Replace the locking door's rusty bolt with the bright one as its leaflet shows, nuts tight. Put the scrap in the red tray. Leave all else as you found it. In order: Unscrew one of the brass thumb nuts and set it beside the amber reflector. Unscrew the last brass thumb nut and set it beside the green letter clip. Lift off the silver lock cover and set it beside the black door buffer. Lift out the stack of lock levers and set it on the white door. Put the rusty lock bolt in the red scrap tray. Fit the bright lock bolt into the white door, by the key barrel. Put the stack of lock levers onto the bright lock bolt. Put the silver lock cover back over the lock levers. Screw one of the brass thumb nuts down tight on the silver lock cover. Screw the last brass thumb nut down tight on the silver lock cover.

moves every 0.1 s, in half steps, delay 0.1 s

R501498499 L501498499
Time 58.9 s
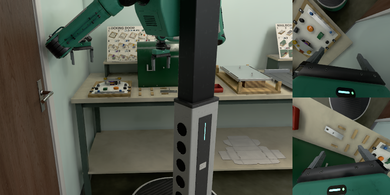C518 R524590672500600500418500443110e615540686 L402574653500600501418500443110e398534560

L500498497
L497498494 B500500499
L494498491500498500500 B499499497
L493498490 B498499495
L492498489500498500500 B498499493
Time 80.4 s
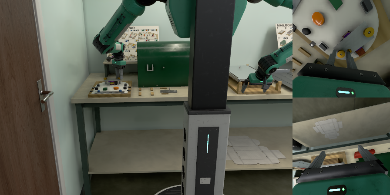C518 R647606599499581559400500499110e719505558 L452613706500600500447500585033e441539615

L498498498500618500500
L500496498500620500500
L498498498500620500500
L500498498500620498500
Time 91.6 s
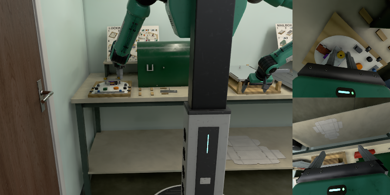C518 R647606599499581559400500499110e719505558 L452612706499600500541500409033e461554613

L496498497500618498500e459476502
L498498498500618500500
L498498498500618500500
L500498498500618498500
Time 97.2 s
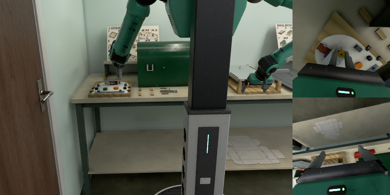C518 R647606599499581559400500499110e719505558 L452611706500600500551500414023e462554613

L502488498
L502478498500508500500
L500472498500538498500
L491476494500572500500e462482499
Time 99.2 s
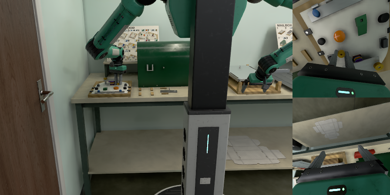C518 R647606599499581559400500499110e719505558 L452619688499600499417500556023e434544599

hold
hold
L500508500
L500516500502502500500
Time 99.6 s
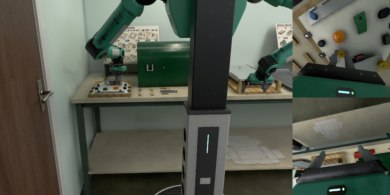C518 R646606599499581559400500499110e719505558 L452619688500600500418500557023e434544599

L502512500
L500504498500500500512
L498500498
hold
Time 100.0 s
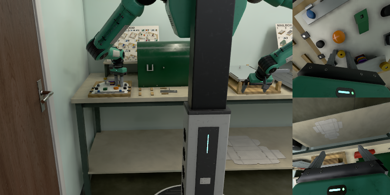C518 R647606599499581559400500499110e719505558 L452622688500600500419500558035e435544599

hold
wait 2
L500484498
L500468498500506500500
L498456500500540500500
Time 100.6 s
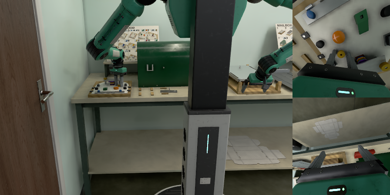C518 R647606599499581559400500499110e719505558 L452621688500600500418500558035e435544599

L498454502500574500500
L491458504500580500500
L484470509500572500500
L470482519500570498500
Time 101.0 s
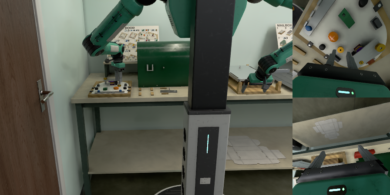C518 R647606599499581559400500499110e719505558 L452612688499600500448500586035e430539600

L461490525500574498500
L453492530500588500500
L451490531500600500500
L449488531500606500500
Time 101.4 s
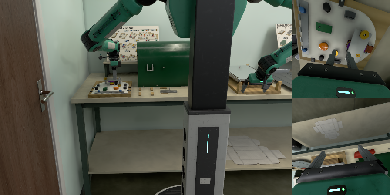C518 R646606599499581559400500499110e719505558 L444610694500600500501500600035e428533604

L449488533500608500500
L449490533500604500500
L451492531500596500500
L460494527500576500500
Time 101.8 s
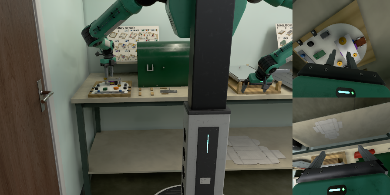C518 R646606599499581559400500499110e719505558 L433608701500600500570500571035e428528611

L470494519500554500500
L482496509502530502500
hold
hold
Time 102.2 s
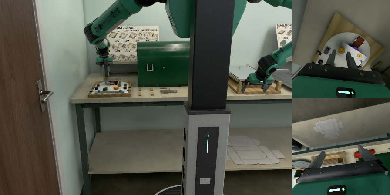C518 R646606599499581559400500499110e719505558 L427607706500600500593501536035e430526616

hold
L500508498
L502520498500500498500
L502526498
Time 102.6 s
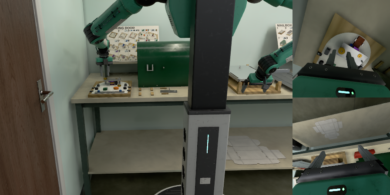C518 R646606598499581559400500499110e719505558 L427609705499600500593501536035e431527616

L500524498
L500514498
hold
L500500498
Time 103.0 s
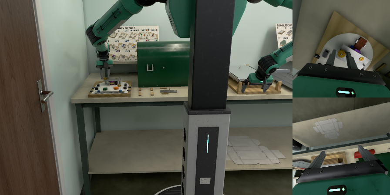C518 R646606599499581559400500499110e719505558 L427613706500600500593500536035e432528617

L500498498500500500479
L500498498
hold
hold
